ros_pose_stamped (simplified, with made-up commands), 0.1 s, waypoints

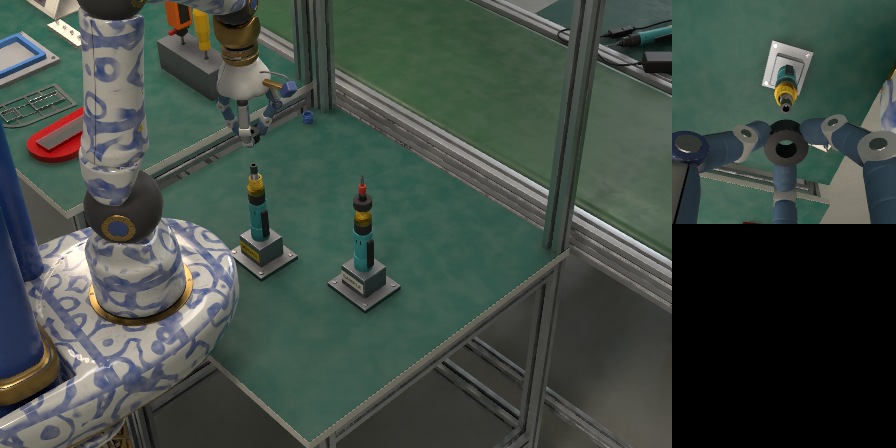R 359 130 1039, 2 0 -100, -99 16 -2, 24, tips 0 -19 145, 19 11 146, -17 11 145. Base. Camera -393 -1131 2097, 45 61 -66, 79 -61 -3
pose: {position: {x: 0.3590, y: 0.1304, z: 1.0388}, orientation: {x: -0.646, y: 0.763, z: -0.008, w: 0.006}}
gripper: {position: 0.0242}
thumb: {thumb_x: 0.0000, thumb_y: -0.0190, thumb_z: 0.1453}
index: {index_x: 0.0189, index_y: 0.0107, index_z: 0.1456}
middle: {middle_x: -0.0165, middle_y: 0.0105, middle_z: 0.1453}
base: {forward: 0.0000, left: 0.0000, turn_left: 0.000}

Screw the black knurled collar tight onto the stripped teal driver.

pose: {position: {x: 0.3563, y: 0.1314, z: 1.0293}, orientation: {x: -0.647, y: 0.763, z: -0.003, w: 0.004}}
gripper: {position: 0.0104}
thumb: {thumb_x: 0.0000, thumb_y: 0.0057, thumb_z: 0.1313}
index: {index_x: -0.0120, index_y: -0.0067, index_z: 0.1240}
middle: {middle_x: 0.0138, middle_y: -0.0074, middle_z: 0.1226}
base: {forward: -0.0002, left: 0.0001, turn_left: 0.000}
